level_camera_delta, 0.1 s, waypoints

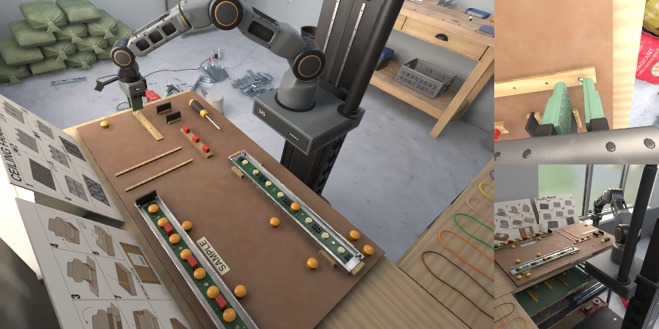R -344 610 874, 0 100 -1, -64 1 77, 18. Base. Camera 680, 6 71 70, 100 -9 0

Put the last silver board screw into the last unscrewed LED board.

R495502503501500501500 B500500500
